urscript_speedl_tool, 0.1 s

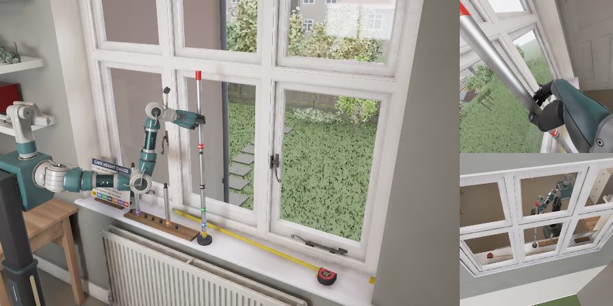R -145 558 1723, 46 46 76, 86 -1 -51, 18, tips 15 32 123, 24 65 125, 6 65 125, -10 43 56, -22 42 51. Base. Camera 1233, 0 39 92, 100 1 0

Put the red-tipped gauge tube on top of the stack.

speedl(in_tool([-0.019, 0.002, 0.014, 0.00, 0.00, 0.00]), a=5)
rq_move(246)
set_thumb([0.000, 0.000, 0.000])
set_index([0.000, 0.000, 0.000])
set_middle([0.000, 0.000, 0.000])
set_ring([0.000, 0.000, 0.000])
set_little([0.000, 0.000, 0.000])
set_base([0.000, 0.000, 0.00])
